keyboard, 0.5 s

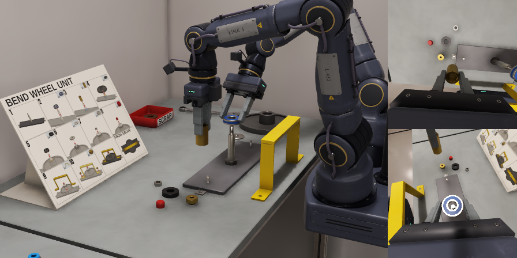R 105 514 1589, -38 77 -52, -80 0 60, 51. L 19 483 1403, 0 100 0, 45 1 89, 31. Base. Camera 1527, 0 33 94, 100 1 0

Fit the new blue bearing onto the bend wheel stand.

R> f20 s1 x9 L> x10
